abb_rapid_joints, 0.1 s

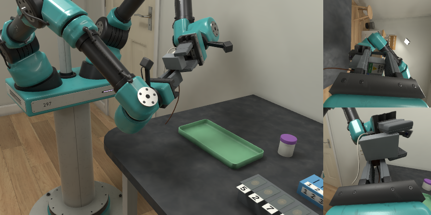R joints -5 61 73 85 95 37, 653 43 202, -21 92 33, 97 14 22, 17. L joints -5 35 114 -78 -44 99, 686 47 258, 43 -86 -27, -13 -36 92, 39. Camera 1279 -539 478, -69 60 -40, 64 77 4
T_ROB_R: MoveAbsJ [-4.9,61.4,73.0,84.7,94.9,36.5], vmax, fine, tool0;
T_ROB_R: g_MoveTo 17.4;
T_ROB_L: MoveAbsJ [-5.0,35.2,114.4,-77.5,-43.5,99.3], vmax, fine, tool0;
T_ROB_L: g_MoveTo 39.4;

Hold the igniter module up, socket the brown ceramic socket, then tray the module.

T_ROB_R: MoveAbsJ [-4.9,61.2,73.0,85.0,95.3,36.4], vmax, fine, tool0;
T_ROB_R: g_MoveTo 0.0;
T_ROB_L: MoveAbsJ [-4.8,35.4,114.5,-77.5,-43.3,98.2], vmax, fine, tool0;
T_ROB_L: g_MoveTo 0.8;
